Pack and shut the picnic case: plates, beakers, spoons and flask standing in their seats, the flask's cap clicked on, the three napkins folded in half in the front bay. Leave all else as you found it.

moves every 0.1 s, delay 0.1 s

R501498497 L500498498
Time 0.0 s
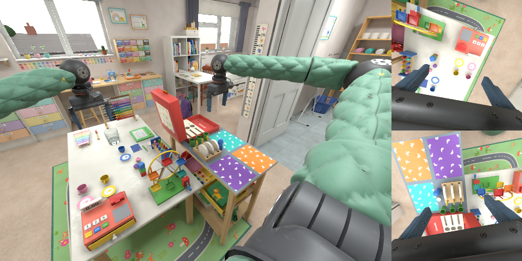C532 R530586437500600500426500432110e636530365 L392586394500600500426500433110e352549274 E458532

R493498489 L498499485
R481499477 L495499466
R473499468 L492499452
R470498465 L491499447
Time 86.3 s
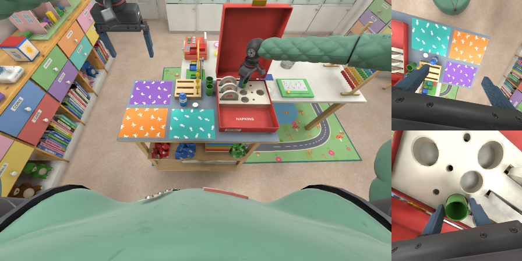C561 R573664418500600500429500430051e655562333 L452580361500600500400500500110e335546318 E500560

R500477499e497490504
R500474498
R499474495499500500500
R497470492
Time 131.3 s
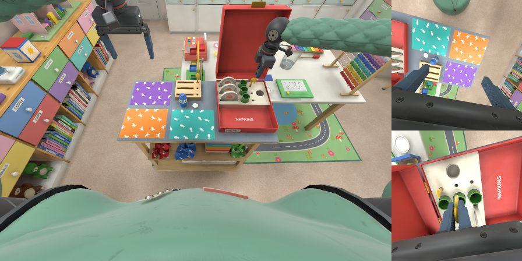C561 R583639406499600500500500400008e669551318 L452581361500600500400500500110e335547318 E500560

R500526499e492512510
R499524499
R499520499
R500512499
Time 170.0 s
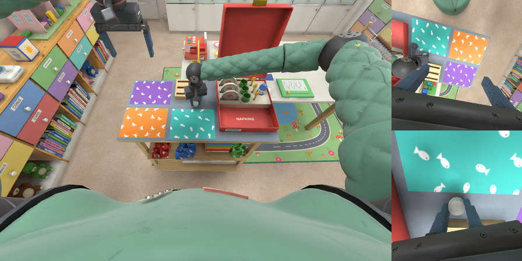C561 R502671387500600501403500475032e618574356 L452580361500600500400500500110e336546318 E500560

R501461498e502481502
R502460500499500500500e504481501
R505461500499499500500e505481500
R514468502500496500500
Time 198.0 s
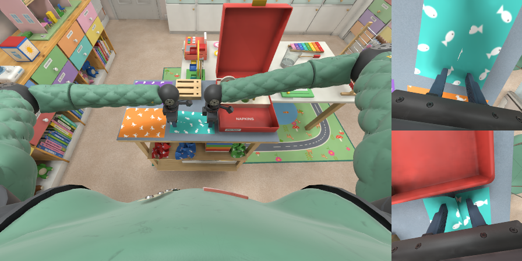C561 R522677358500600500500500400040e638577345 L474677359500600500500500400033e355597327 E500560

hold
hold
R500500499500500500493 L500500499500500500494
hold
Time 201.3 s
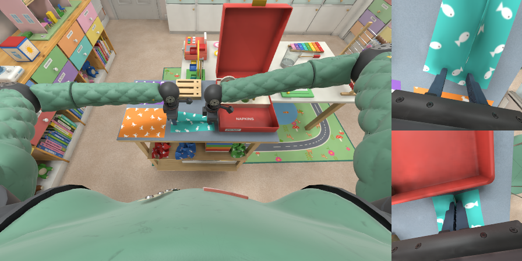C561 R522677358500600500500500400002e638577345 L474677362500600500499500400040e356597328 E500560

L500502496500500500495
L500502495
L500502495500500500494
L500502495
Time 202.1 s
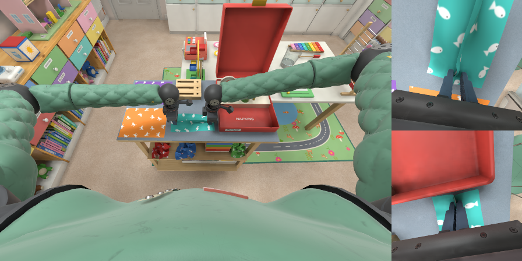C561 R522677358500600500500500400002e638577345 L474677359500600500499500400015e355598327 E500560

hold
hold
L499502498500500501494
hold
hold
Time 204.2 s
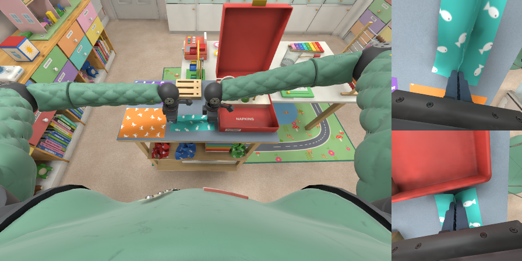C561 R522674358500600500500500400002e639575344 L474674358500600500499500400002e355596327 E500560

R500481499e500490502 L500480498
R500481499e502490501 L500480499
R501481499500501500500e500491501 L500481500
R501480499 L501481499
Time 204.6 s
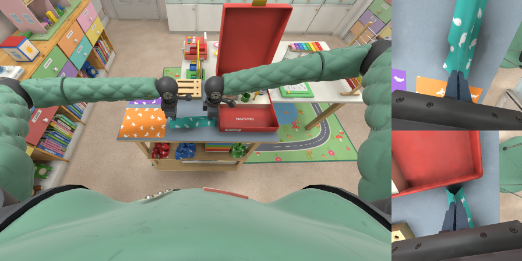C561 R522666358500600500500500400002e640570344 L474666358500600500499500400002e354592328 E500560

R500481499 L501481498
R500481499 L500480499
R500480499 L500480499
R500480499 L501480499500499500500
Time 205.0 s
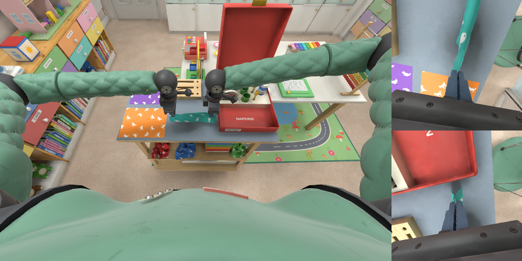C561 R522658358500600500499500400002e641566344 L474658358500600500499500400002e353589329 E500560

R500482499 L501482499
R500484499 L500484499
R500488499 L500488499
R500493499 L501492499
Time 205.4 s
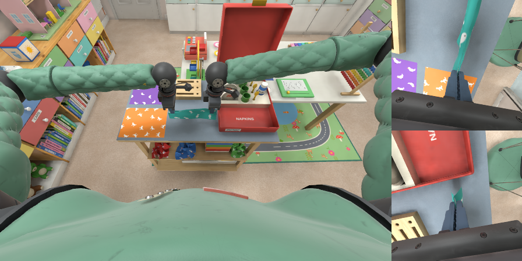C561 R522650358500600500499500400002e642562344 L474651358500600500500500400002e352586329 E500560

R501497499 L501497499
hold
hold
R500499498501500500500 L500499499
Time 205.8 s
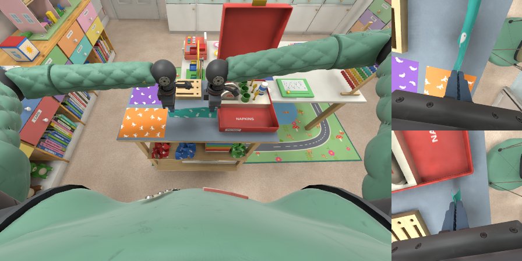C561 R522649358500600500499500400002e643561344 L474649358500600500500500400002e352585330 E500560

hold
hold
hold
hold
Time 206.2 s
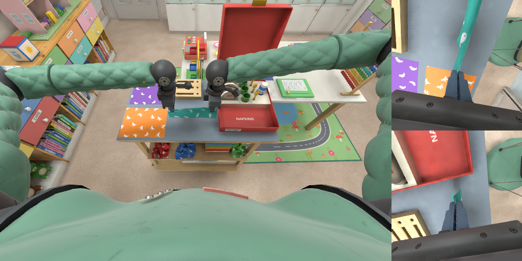C561 R522649358500600501499501400002e643561344 L474649358500600500500500400002e352585330 E500560

R506499500501500500500 L506498499501500500500
R513498500502500500500e510497493 L513498500502500500500
R521497500503500500500e517494488 L522497501503500500500
R528497501504500500500 L527497501504500500500
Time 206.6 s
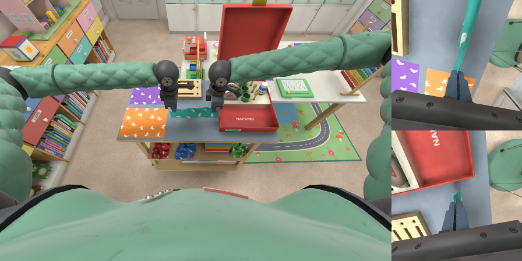C561 R526649358500600503499503400002e645561342 L478649358500600502500502400002e355586331 E500560

R531498501505500500500 L531497501505500500500e528503521
R532497501506500500500 L533497501506500500500
R533497502506500500500 L533496501506501500500
R534497501505500499500 L533497501506501500500
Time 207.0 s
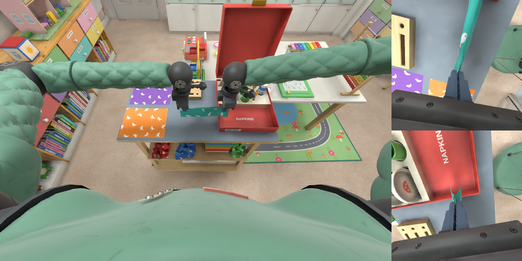C561 R538648359500600510499510401002e655559333 L491649359500600509500509400002e364587339 E500560

R533496501505500499500 L533496502505500500500
R532496502506500500500e523496473 L533496502505500500500
R531497502506500500500e524496472 L532497502506500499500
R532497503506500499500e523499471 L532497502506500499500
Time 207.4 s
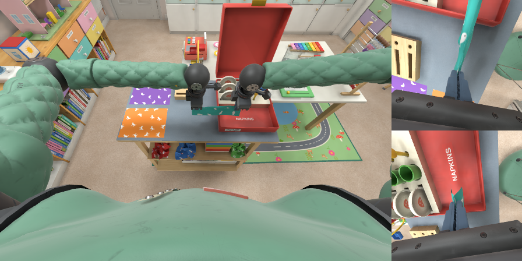C561 R552647360500598518499518402002e667557321 L505647361500599517499517401002e378589348 E500560

R532498503507500499500e522500470 L532497504507500500500
R531499505508500500500e520499470 L531498506508500500500
R532499506509500500500 L532500506509500500500
R531499507509500500500 L531500506509500499500
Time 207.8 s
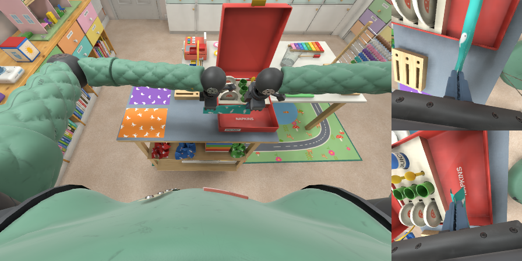C561 R566647363500596528499528404002e677556306 L519647363500596527499527404002e392591354 E500560

R532500507509500499500 L531500507509500499500
R531499507508500499500 L531499507509500500500
R531499507508500500500 L531499507509500500500
R531499507509500500500 L531500506508500500500
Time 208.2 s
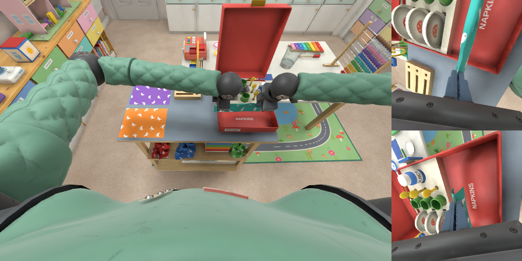C561 R580648366500592539500539408002e685557292 L532648367500592539499539408002e406592359 E500560

R528502506509500500500 L528502506508500499500
R523505506508500500500 L524505506508501499500
R516510506506500499500 L516510506507500500500
R509513505505500499500e500503500 L508514505505500500500
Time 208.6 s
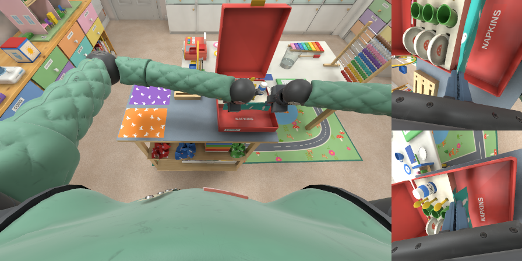C561 R591650370500587550499550413002e690558279 L544650370500587549499549413002e418593362 E500560

R503516504503500500500e497504507 L503517504
R500516504503500500500e497506508 L500517503502500499500
R499515502e496508509 L499514502503500500500
R499511501502500500500e496505509 L499511501
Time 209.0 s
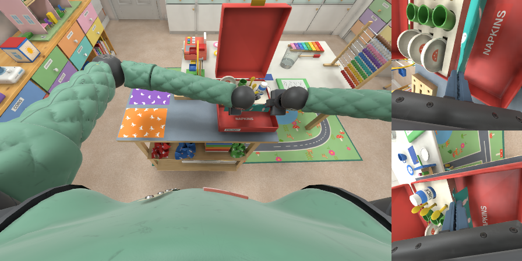C561 R593657371501584554500554416002e690560279 L545657372500585553500553415002e421596361 E500560

R499505500
hold
L499498499
hold
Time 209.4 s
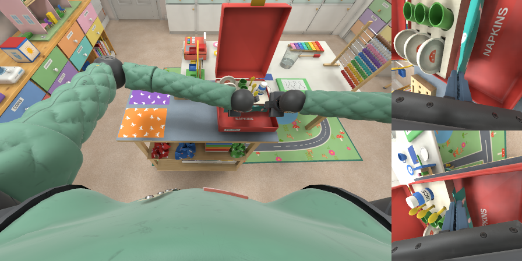C561 R593659372500584555500555416002e689561280 L545659372500584554499554416002e422597361 E500560

hold
hold
L499499499
R498498499 L498499499
hold
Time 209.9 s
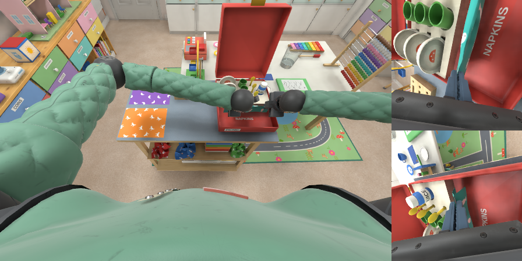C561 R593659372500584555500555416002e689561280 L545659372500584554499554416002e422597361 E500560

hold
hold
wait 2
R499503499501500500500 L499502500501500499500
R499507500502500500500 L499506500503500499500
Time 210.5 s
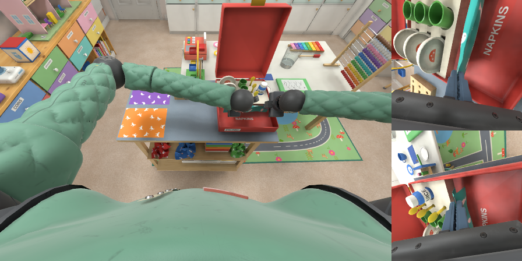C561 R592659372500584555500555416002e689561280 L545659372500584554499554416002e421597361 E500560

R500509499502500500500 L499509499503500500500
R500508498502500500500 L500508498503500500500
R499508496503500500500 L500508496503500500500
R499507494503500500500 L499506494503500500500
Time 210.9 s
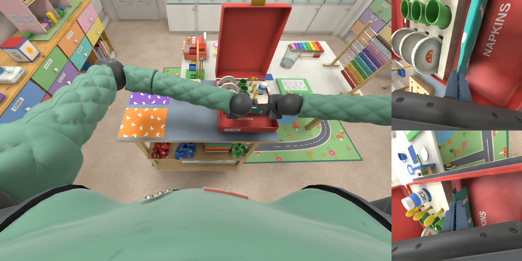C561 R593663372500582557500557418002e689563281 L545663372500582557499557418002e422599360 E500560

R499505492503500500500 L499505492503500500500
R499505491 L499505491503500499500
R499505491502500500500 L499506491
R499505492503500500500 L499505491502500500500
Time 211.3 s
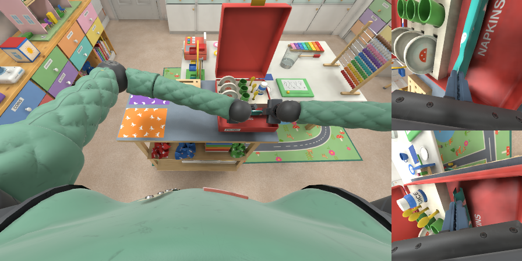C561 R593666369500580560500560420002e689565279 L545666370501580560500560420002e423601359 E500560

R499505491 L500505491502500500500e508497502
R499505491502500500500 L500505491502500500500e510492504
R499505491502500500500 L499505491502500500500e510491504
R499505490 L498505491e509492504
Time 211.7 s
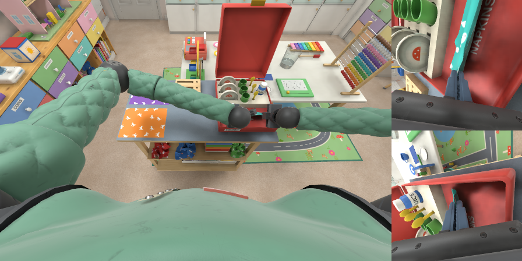C561 R593669366500578562499562422002e689566278 L545669366501578563500563422002e425601360 E500560

R499504491502500500500 L499504492501500500500e509490505
R499503492 L499504492501500500500e510493504
R499501495 Le507496502
hold
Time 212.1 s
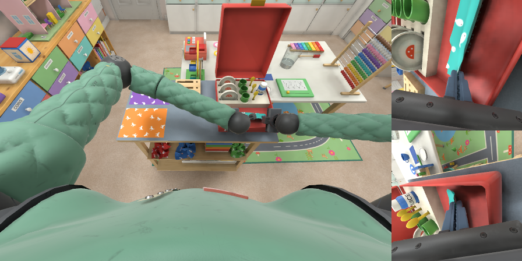C561 R592672363500577564499564423002e690568277 L545672363501577564500564423002e428597362 E500560

L499498499
R499499499
hold
R499498499500500500516 L500498499501500500516
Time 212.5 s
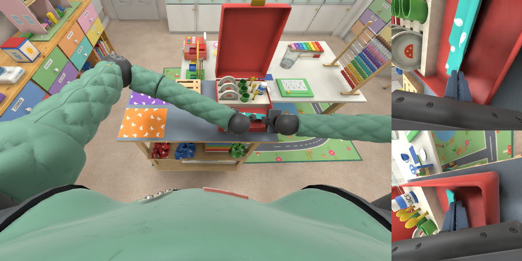C561 R592672362500577564499564423002e690568277 L545672363501577564500564423002e428596362 E500560

hold
hold
hold
hold
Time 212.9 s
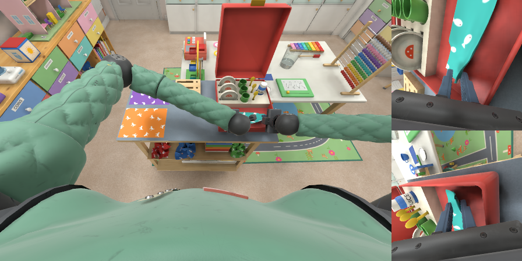C561 R592672362500577564499564423018e690568277 L545672363501576565500565424018e429596362 E500560

hold
R499495496 L498495496499500500500
R499492493500500499500 L498492493
R500489491 L499489492e504492503
R499489491 L499489491499500500500e507486505
R499489491499500500500 L499488491e508483506
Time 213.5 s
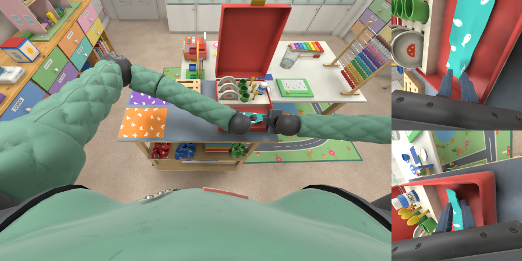C561 R593670360500577564500564423018e690567275 L545670361501577564500564423018e429595362 E500560

R499489492498500500500 L499489492499500500500e507483506
R499487494496500500500 L499488493496500500500
R499485495493500500500 L499486495492500500500
R499482496489501500500 L498483496488500501500
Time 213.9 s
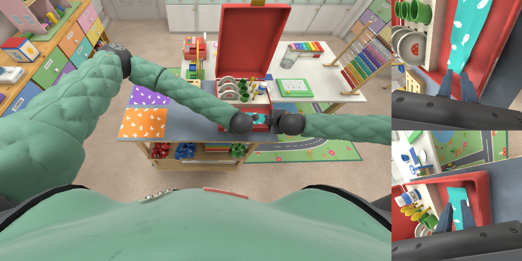C561 R592665357500579562500562421018e691565272 L545665358501579561500561421018e430588365 E500560

R499479497486500500500 L499479497486500500500
R499478497485500500500 L500478497485500500500
R499480497486500500500 L500479497486500500500
R499484498489500500500 L499483498489500500500
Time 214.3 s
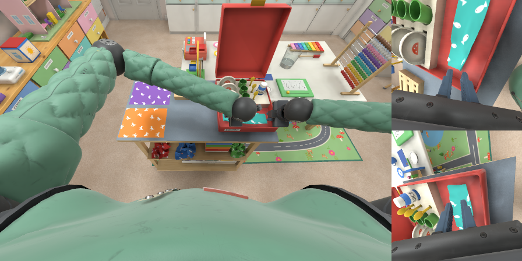C561 R593658356500589546499546411018e692560271 L545658356500589545499545411018e426585365 E500560

R499488498492500500500 L499488498492500500500
R499493498 L499494498
hold
hold
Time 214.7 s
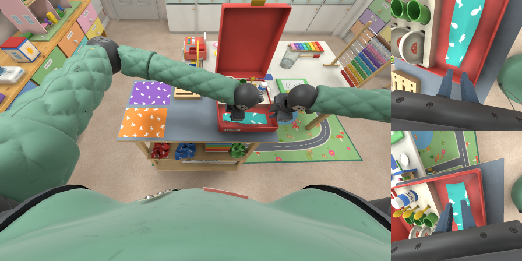C561 R592653355500594535499535406018e692558272 L545653356500594534499534406018e423583365 E500560

hold
R499503503496500500500 L499503504497500500500
R499508508492500500500e493497523 L500508508493500500500
R500512512489500500500 L500512512489500500500
R501514514486500500500 L500515514486500500500
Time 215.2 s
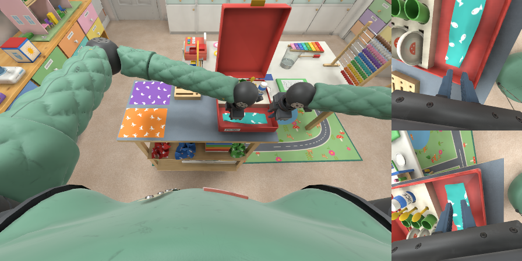C561 R592655357500596530499530404018e690558277 L545654358500596529499529404018e422584365 E500560

R500515515485500500500 L500516515485500499500
R500515514486500500500 L501516513486500499500
R500515512487500500500 L501516512488500500500
R500516509489500500500 L500516509490500500500
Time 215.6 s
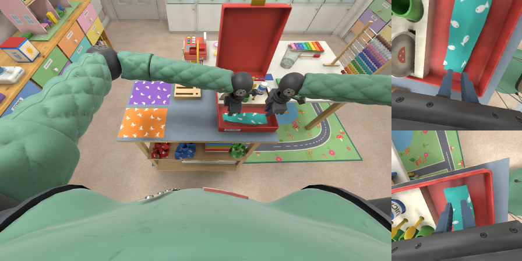C561 R593662363500600509499509400018e686557289 L546662364500600508499508400018e420589363 E500560

R500517506493500500500 L500517506494500500500
R499518503 L499518503
R499516501 L499517501
R499512500 L499512500
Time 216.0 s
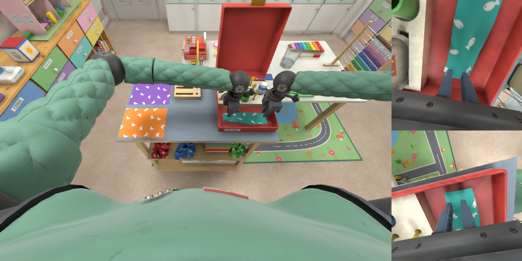C561 R593670366500600497499497400018e682560296 L546670367500600498499498400018e421594361 E500560

L499505499
R500501499 L499501499
hold
hold
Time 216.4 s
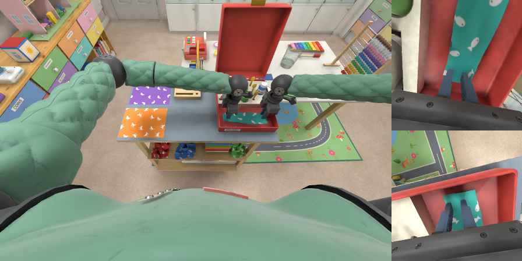C561 R593674367500600498499498400018e681561297 L546673367500600499499499400018e421596361 E500560

R499500499 L500501499
R499503499 L500503499
R499504499501500500500 L500504499
R499503499 L499504499
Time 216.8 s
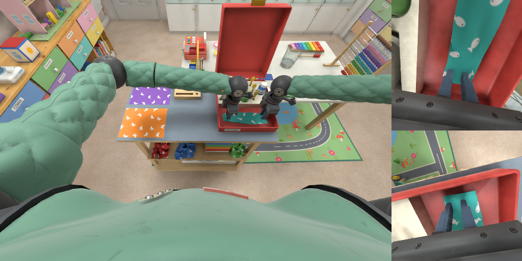C561 R593675367500600498499498400018e681562298 L546675367500600499499499400018e422597360 E500560

R499501499e496500507 L499502499
hold
hold
hold
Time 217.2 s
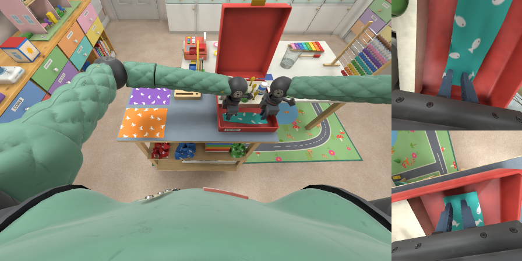C561 R593676367500600499499499400018e681562298 L546676367500600499499499400018e422597360 E500560

hold
R500499499
R500500499500500499507 L499500499500500500507
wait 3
R499500498500500500507 L499500499499500500507
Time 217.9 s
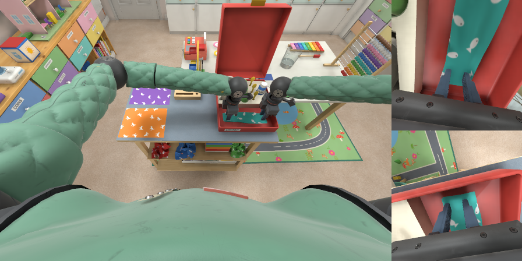C561 R594676367501600499499499400025e681562299 L546676367500600499499499400025e422597360 E500560

R499500497 L499500498
R499500496500500500507 L499500497500500500507
R499500496 L499500496
R499500496500500500507 L499500496500500500507
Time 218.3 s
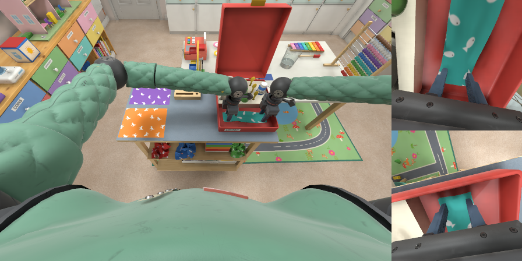C561 R593676366500600499499499400039e681562298 L546676367500600498499498400039e422597360 E500560

R499500495 L499500495
R500500495499500500507 L499500495500499500507
R500500495 L499500495
R500500496500500500507 L499500496499500500507
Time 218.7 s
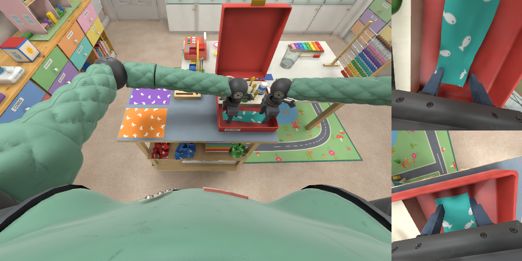C561 R593676365500600499499499400054e682562297 L546676366500600499500499400053e422598360 E500560

R499500496 L499500495
R499500496499500499507 L499500495500500500507
R499499495 L499500495
R499500495499500500506 L499500496499500500507
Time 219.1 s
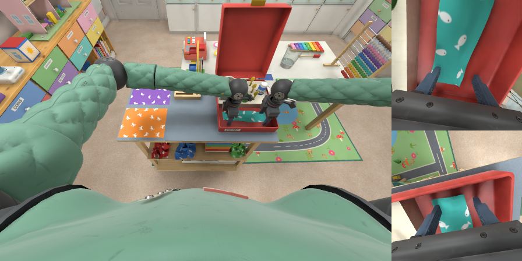C561 R593676364500600499499499400068e682562297 L546676364500600499500499400067e422598360 E500560

R499500495 L499500495
R499500496500500500500 L499500495
hold
hold
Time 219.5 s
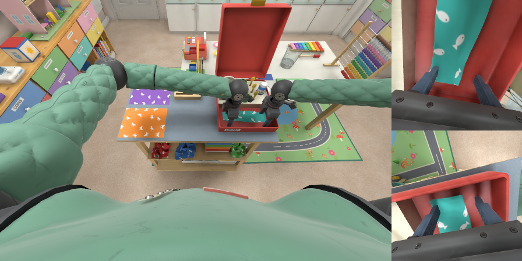C561 R593676363500600499499499400074e682562296 L546676363500600499500499400074e422598360 E500560

hold
R499496498 L499496499500500500500
R499492498500500500497 L499492499501501500495
R499490500 L499491500
R499491501500500500484 L499492501500500499481
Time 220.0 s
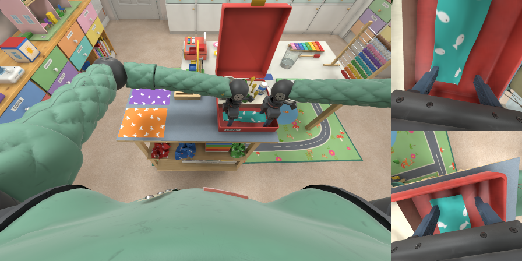C561 R593675362500600499499499400074e683562295 L546674363500600499499499400074e422597360 E500560

R499494503 L499495504
R499497506500500500475 L499497507500500500489
R500499506 L500499507
R500501504 L500500505
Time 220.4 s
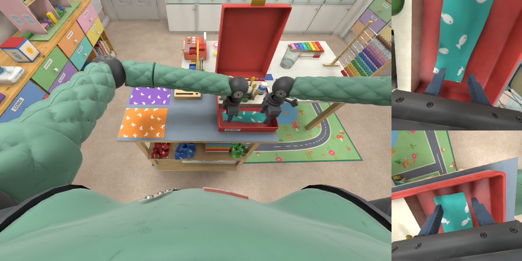C561 R593672364500600499499499400049e683561295 L546673365500600499499499400044e421596361 E500560

R499502501 L500501502
R498503500 L499503500
R499504499 L499504499
R499504499 L499504499
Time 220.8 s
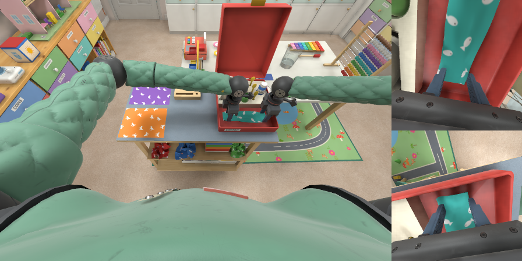C561 R593674365500600499499499400049e682562296 L546674366500600499499499400044e422596360 E500560

R499503499 L499504499
R500503499 L499504499
hold
hold
